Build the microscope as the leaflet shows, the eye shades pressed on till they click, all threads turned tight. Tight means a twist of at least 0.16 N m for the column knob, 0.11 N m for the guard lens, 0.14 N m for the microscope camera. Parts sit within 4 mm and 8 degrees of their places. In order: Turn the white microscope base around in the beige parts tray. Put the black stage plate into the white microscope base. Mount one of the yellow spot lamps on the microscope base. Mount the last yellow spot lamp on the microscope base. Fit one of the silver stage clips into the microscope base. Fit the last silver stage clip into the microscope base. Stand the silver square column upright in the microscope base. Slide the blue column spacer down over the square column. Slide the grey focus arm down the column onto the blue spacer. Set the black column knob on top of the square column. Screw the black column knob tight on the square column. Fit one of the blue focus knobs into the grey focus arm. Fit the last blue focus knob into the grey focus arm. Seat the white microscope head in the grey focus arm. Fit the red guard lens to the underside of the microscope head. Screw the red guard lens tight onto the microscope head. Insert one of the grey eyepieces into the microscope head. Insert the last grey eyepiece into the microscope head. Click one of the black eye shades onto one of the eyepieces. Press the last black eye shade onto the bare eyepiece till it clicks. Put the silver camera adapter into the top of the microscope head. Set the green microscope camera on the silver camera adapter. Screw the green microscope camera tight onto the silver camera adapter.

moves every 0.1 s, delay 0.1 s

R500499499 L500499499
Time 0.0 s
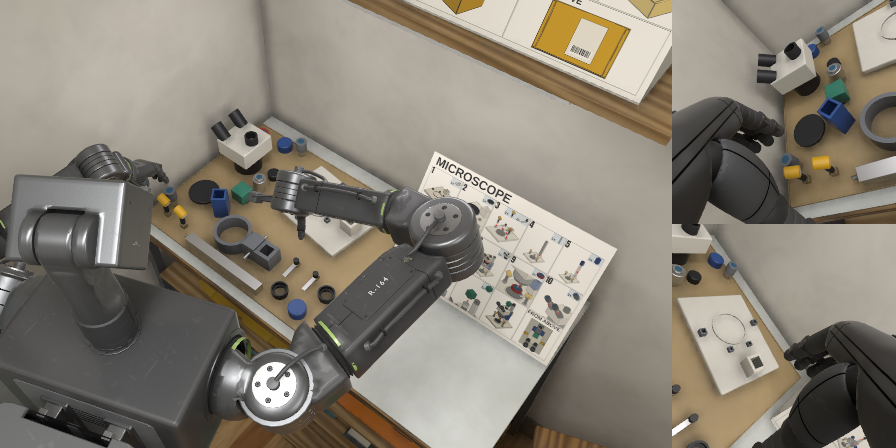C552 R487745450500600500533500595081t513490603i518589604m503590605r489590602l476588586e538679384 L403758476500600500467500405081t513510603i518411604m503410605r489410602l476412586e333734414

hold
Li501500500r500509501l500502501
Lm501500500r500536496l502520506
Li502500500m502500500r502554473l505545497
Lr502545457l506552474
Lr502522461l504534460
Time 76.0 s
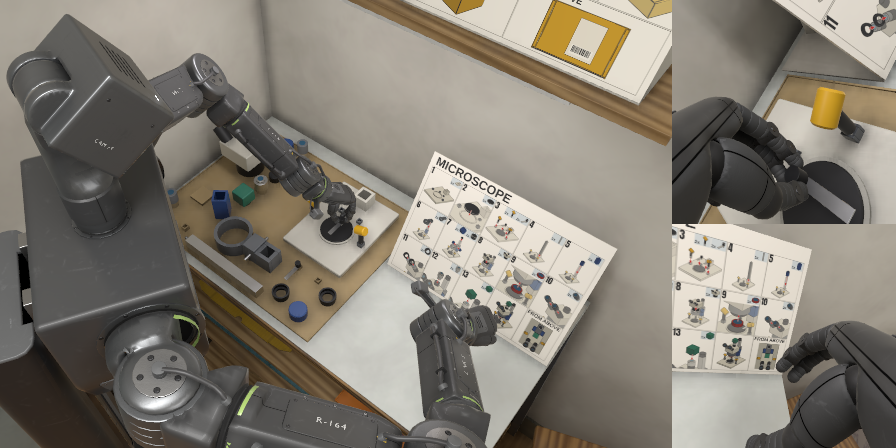C552 R555749389490595529595500533055t513506604i520573605m505573606r492534555l482532550e526674301 L505797492498600500408499460006t513472604i520451606m505455605r491465551l482466546e436696488

L520506513l500500499
hold
hold
hold
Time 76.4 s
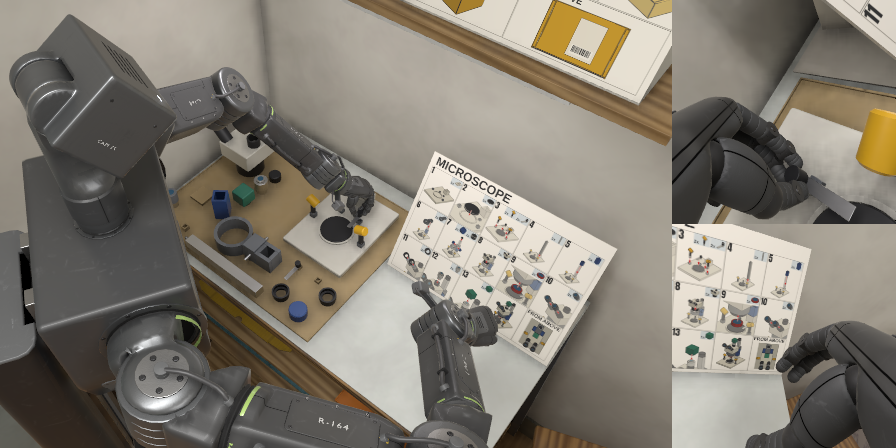C552 R555749389490595530595500533055t513506604i520573605m505573606r492534555l482532550e526674301 L515800499498600499409498458006t513472604i520451606m505455605r491465550l482466545e446698483

L499500498501500500500
hold
L499500499
hold
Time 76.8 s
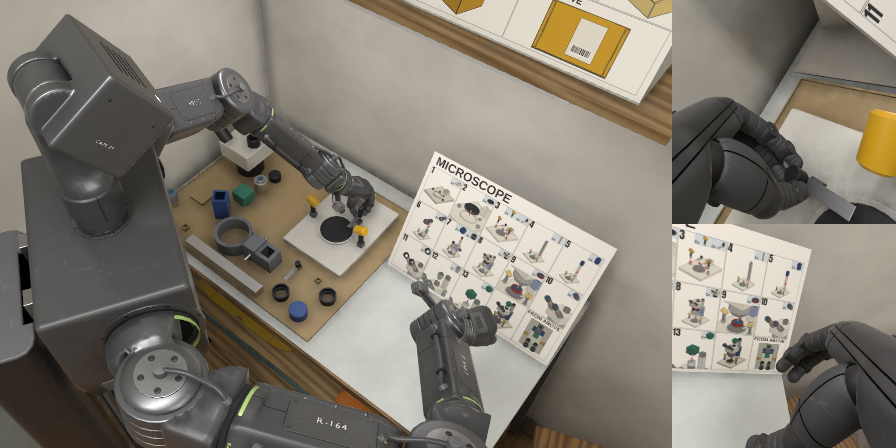C552 R555748389490595530594500533055t513506604i520573605m505573606r492534555l482532550e526674301 L515800498498600500409498458006t513472604i520451606m505455605r491465550l482466545e446699482

L498501499500502498500
L497503498500504496500
L497505498501504496500
L497506499501503497500
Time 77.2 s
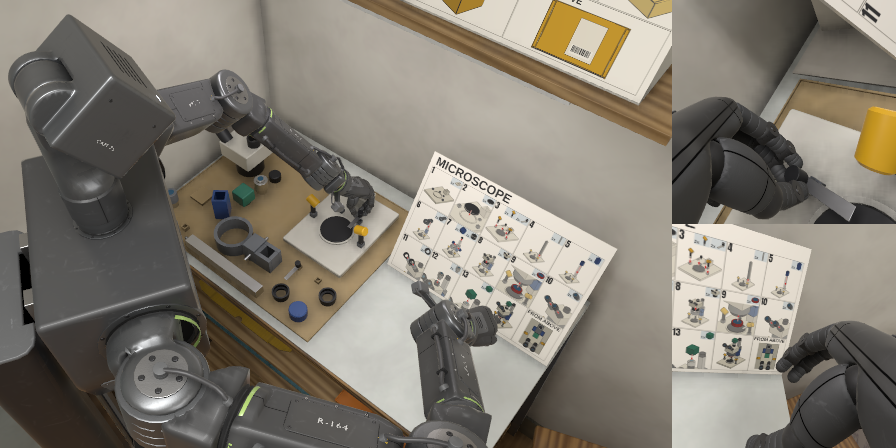C552 R555749389490595530594500533055t513506604i520573605m505573606r492534555l482532550e526674301 L514801498500600500408500460006t513472604i520451606m505455605r491465550l482466545e444700482

L499506499
L499506499
L500505499t501493498m501500500
L499505499
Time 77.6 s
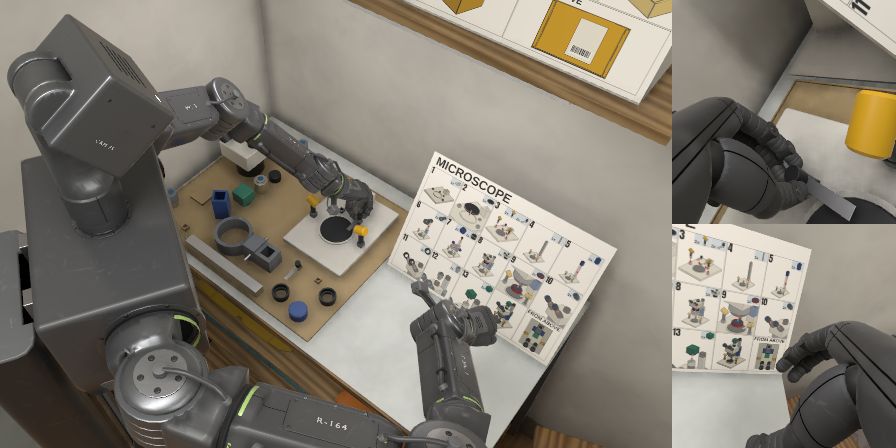C552 R555748389490595530594500533055t513506604i520573605m505573606r492534555l482532550e526674301 L514803498503600500407503463006t513472604i520451606m505455605r491465550l482466545e443704481

L499504499
hold
hold
hold
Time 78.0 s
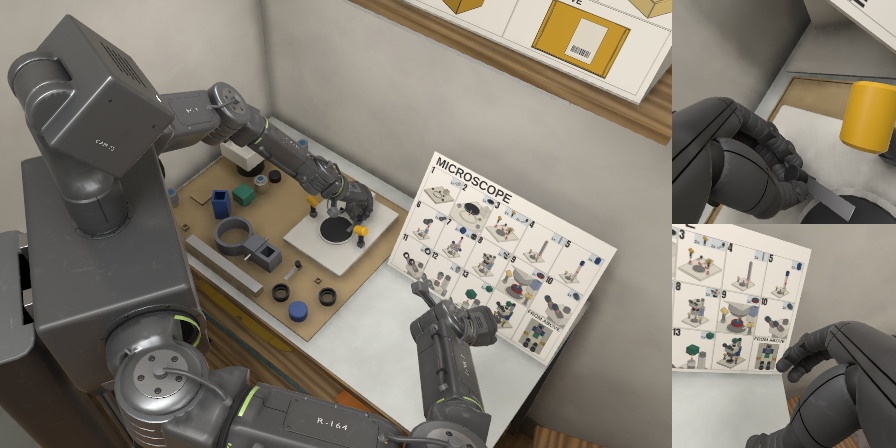C552 R555748389490595530594500533055t513506604i520573605m505573606r492534555l482532550e526674301 L514805498503600500407503463006t513472604i520451606m506454605r491465550l482466545e443705480

Lt500494499m499501500
Lt500497499i500502499m500501500
Lt501500500i500499500m500499500
Lt500501500
Lt500502500i500498500m500497500
Lt500502500i500498500m500497500
Lt500504500i500496500m500495500
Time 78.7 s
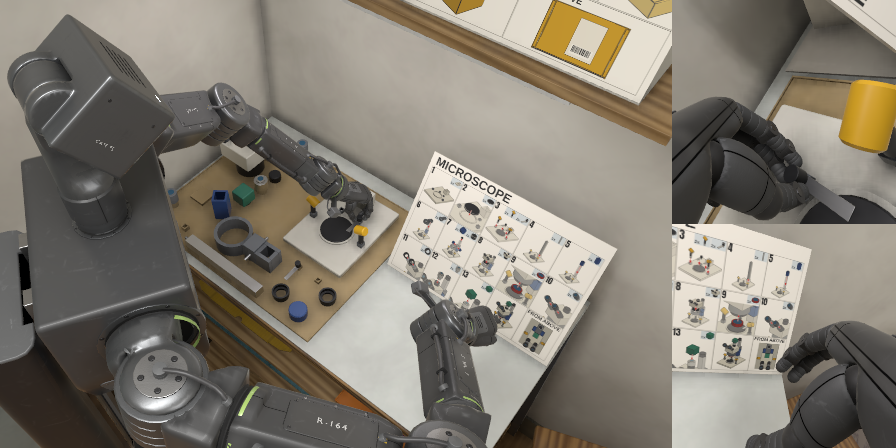C552 R555749389490595530594500533055t513506604i520573605m505573606r492534555l482532550e526674301 L514805498503600500407503463010t513473605i520449606m506453605r491465550l482466545e443705480

Lt500505500i500495500m500492500r500500502l500501502
Lt500503500l501502502
Lt500501500i500498500r500502503l501502503
Lt500499500r500502503l501501502
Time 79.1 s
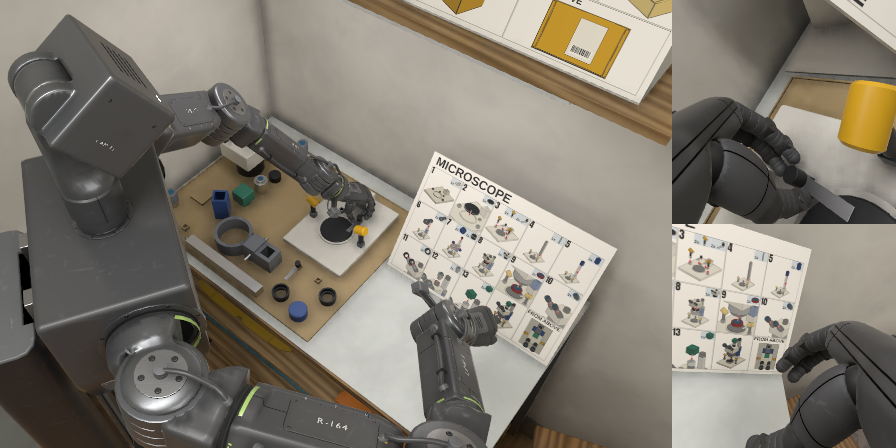C552 R555749389490595530595500533055t513506604i520573605m505573606r492534555l482532550e526674301 L514805498503600501407503463020t513478605i520445606m506446605r491465551l482467546e443705480

L499490499r500501503
L498479499t499500500m500499500
L488471493500499500500t500502500i500498500m500498500r500500502l500499501
L473470485500498500500
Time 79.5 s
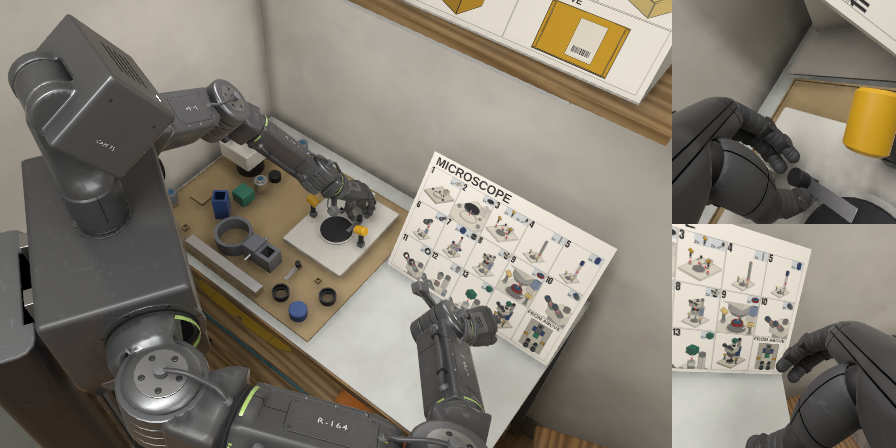C552 R555749389490595530594500533055t513506604i520573605m505573606r492534555l482532550e526674301 L514802498503600501407503462021t513477605i520444606m506444605r491466554l482468548e442703481

L460476473501496499500t500502500
L451485462501493499500l500500501e455491514
L449495454502491498500l500500501e462500506
L449504449502489498500
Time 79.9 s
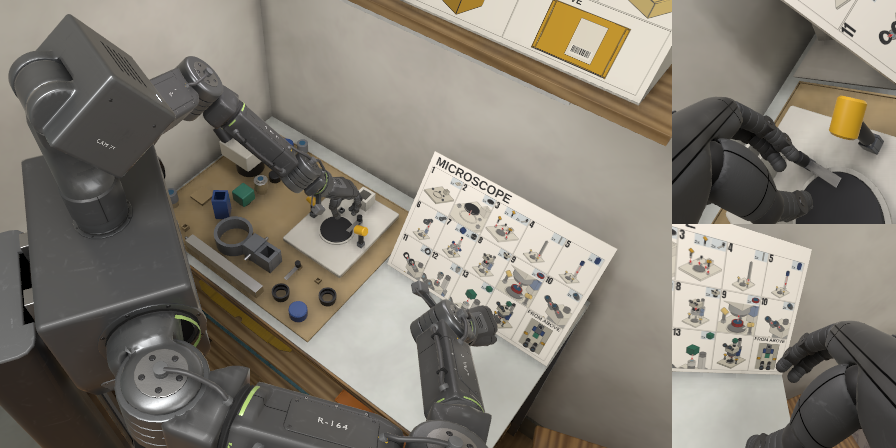C552 R555748389490595530594500533055t513506604i520573605m505573606r492534555l482532550e526674301 L503794491503600502409504458024t513479605i520442606m506442605r492466555l482467549e429697489

L451511449502487498500
L453516451501486499500
L458516459501487499500
L464514469501489499500e493516491
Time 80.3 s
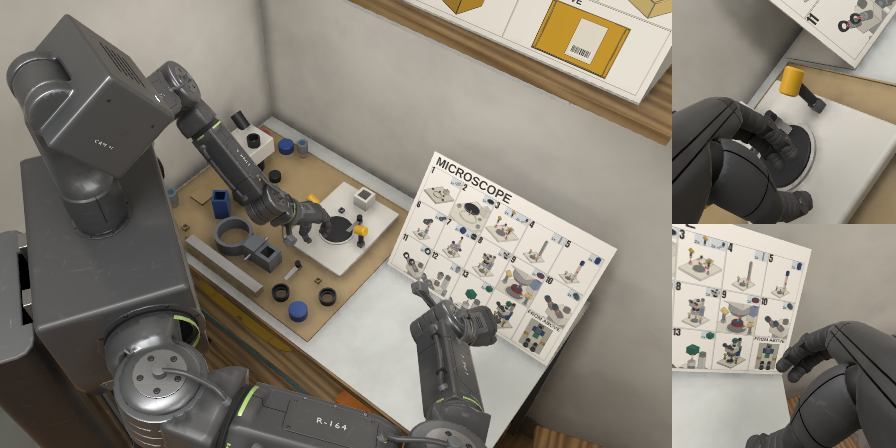C552 R555749389490595530594500533055t513506604i520573605m505573606r492534555l482532550e526674301 L486797475505600505416507446025t513479605i520442606m506442605r492466556l482467550e419700488

L476509481501493499500
L487504490
hold
hold
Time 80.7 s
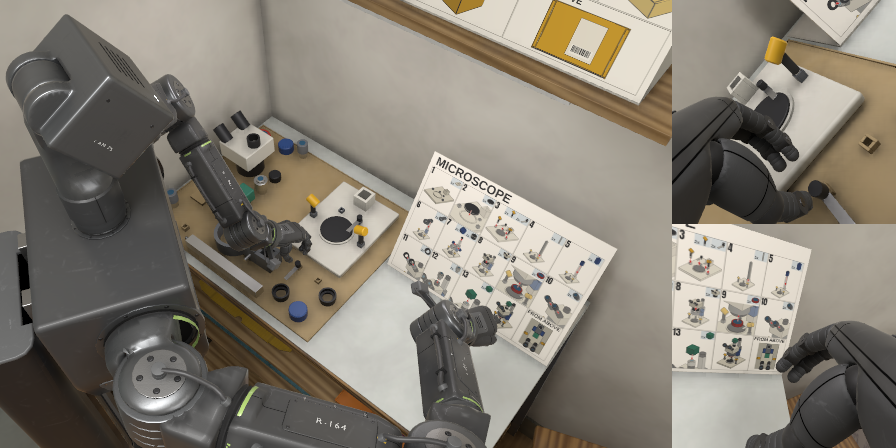C552 R555748389490595530594500533055t513506604i520573605m505573606r492534555l482532550e526674301 L477800467506600506422508438025t513479605i520442606m506442605r492466556l482467550e417705486

hold
L500511500
L501521501501499501500
L502526501
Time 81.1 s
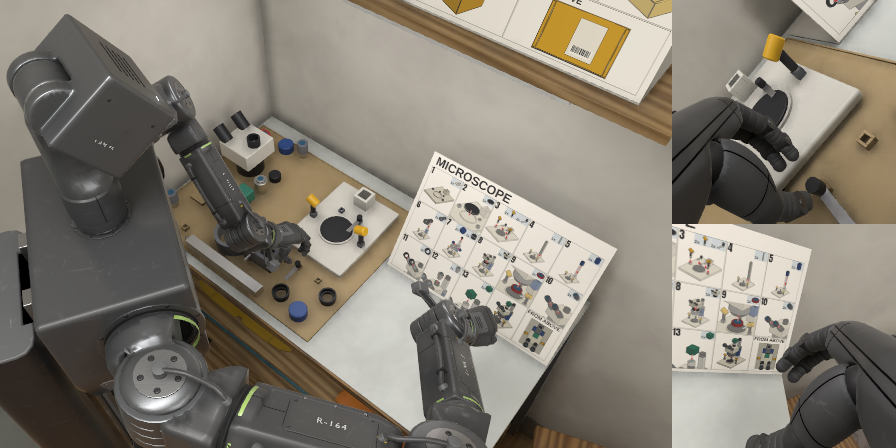C552 R555749389490595530594500533055t513506604i520573605m505573606r492534555l482532550e526674301 L477802467505600506422508438025t513479605i520442606m506442605r492466556l482467550e417705485

L501521501
L500512500
L499505499
L499501499
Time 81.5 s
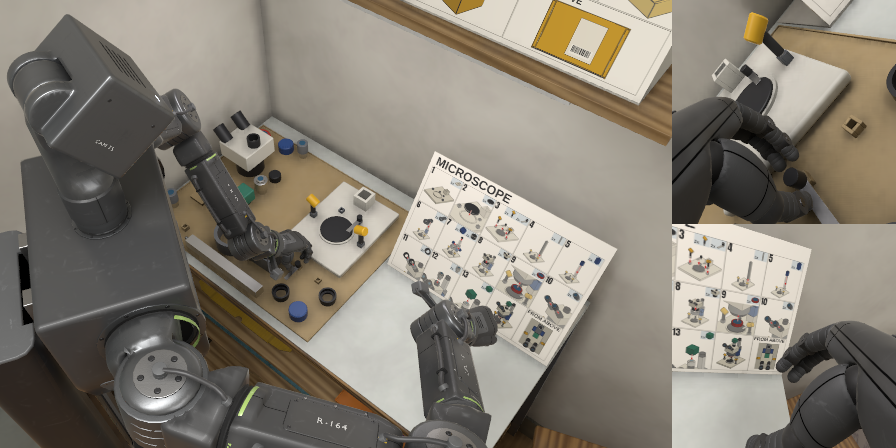C552 R555749389490595530594500533055t513506604i520573605m505573606r492534555l482532550e526674301 L477809467504600507423508437025t513479605i520442606m506442605r492466556l482467550e419710482

Lt500496500i500504500m500502500
Lt500494500i500506500m500505500
Li500506500
Lt500495500i500506500m500505500
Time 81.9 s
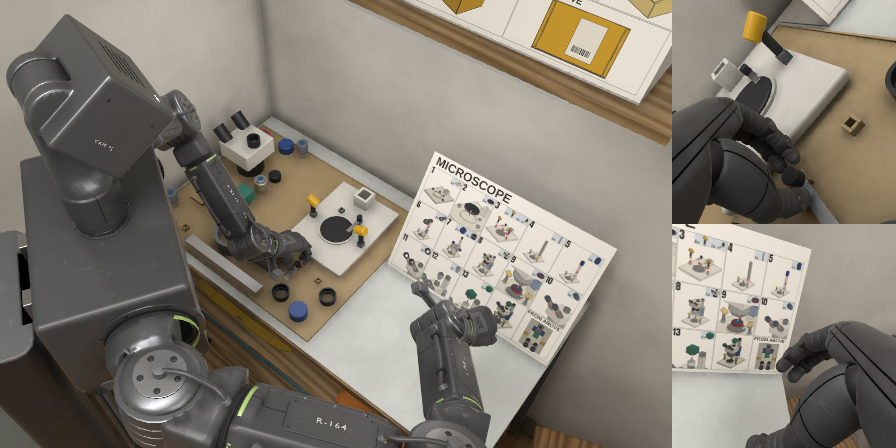C552 R555749389490595530594500533055t513506604i520573605m505573606r492534555l482532550e526674301 L477809467504600507423508437017t513476605i520446606m506445605r492466556l482467550e420710482

Lt500495500i500506500m500505500
Lt500495500i500506500m500505500
Lt500499499i500507499m500505500
Lt500500499i499501499m500503500
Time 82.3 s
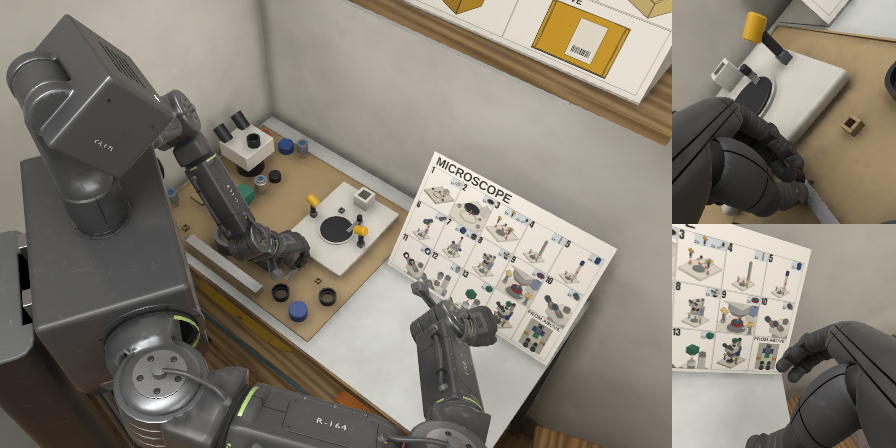C552 R555748389490595530594500533055t513506604i520573605m505573606r492534555l482532550e526674301 L477809467504600507423508437009t513472605i521452606m506450605r492466556l482467550e420710482

Lt500493498i499504499m500501499r500500499
Lt501489498i499503499m500501499r500500498l501500498
Lt501490498i499504499r500500497
Lt501492498
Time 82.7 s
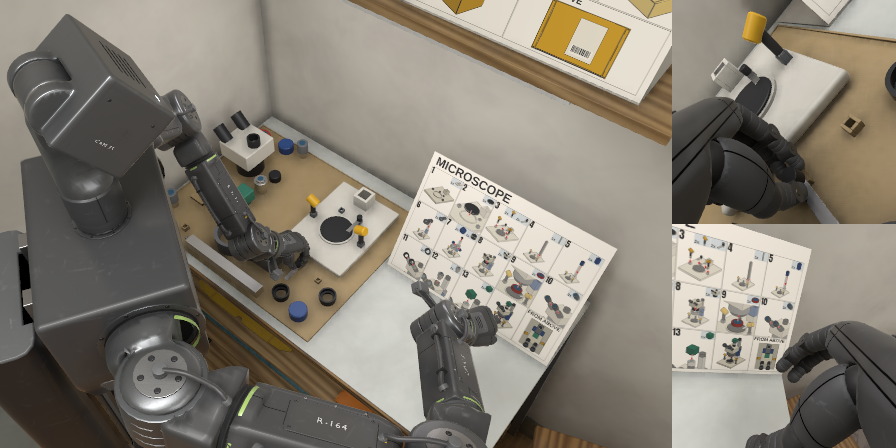C552 R555749389490595530594500533055t513506604i520573605m505573606r492534555l482532550e526674301 L477809467504600507423508437007t513471605i521452606m506451605r492466554l482467549e420710482

L500499500i499505498m499503498r500500498l500500498
L500494500r500500498
L500488500
L499481500r500499498l500499499
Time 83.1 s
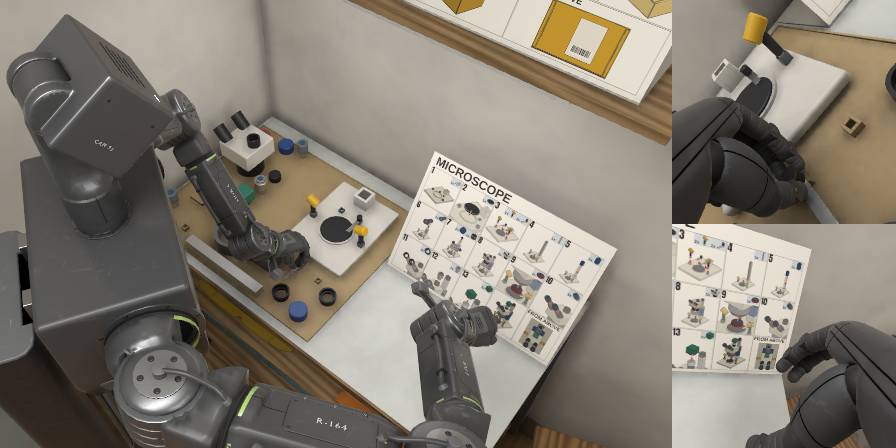C552 R555749389490595530594500533055t513506604i520573605m505573606r492534555l482532550e526674301 L477809467504600507423508437007t513471605i521452606m505451605r492467552l482467547e419710482

L499477500
L499482499
L500490499
hold
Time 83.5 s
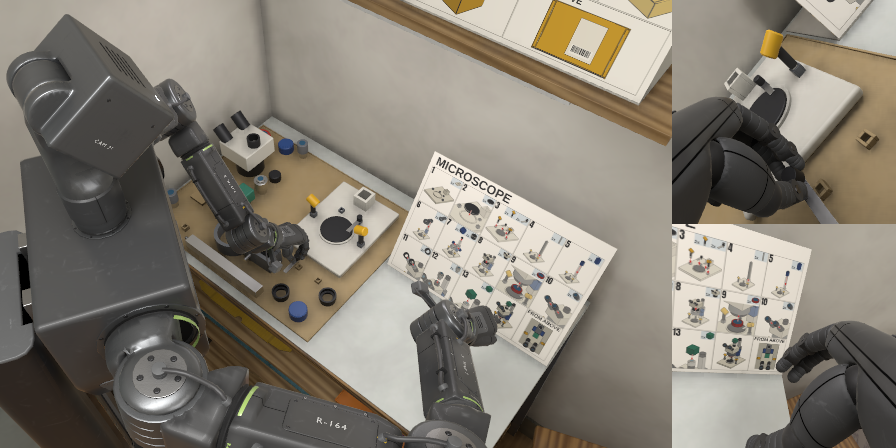C552 R555748389490595530594500533055t513506604i520573605m505573606r492534555l482532550e526674301 L477802467504600507423508437007t513471605i521452606m505451604r492466550l482466546e417706485

Lm500501500r500499499l500499499
hold
L501498501
L510493512498501502500e507490506
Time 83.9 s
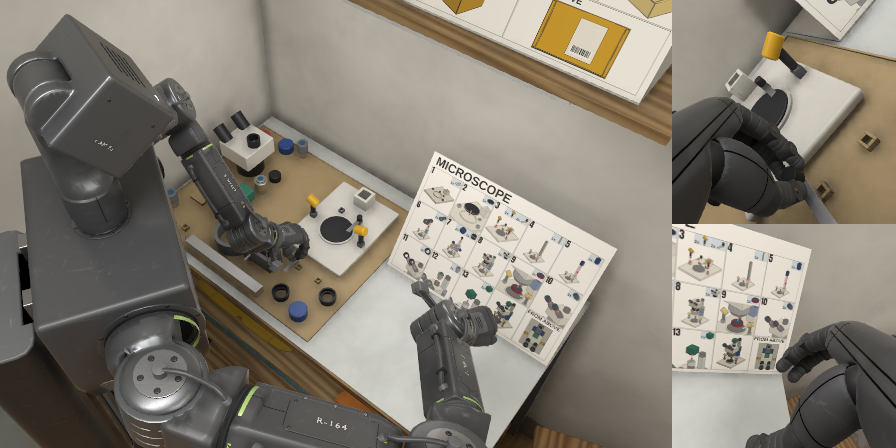C552 R555749389490595530594500533055t513506604i520573605m505573606r492534555l482532550e526674301 L477802467504600507423508437007t512471605i521452606m505451605r492465550l482466545e417706485

L521486526496501504500
L532480541494501506500
L537478550493500507500
L539481556493500505500
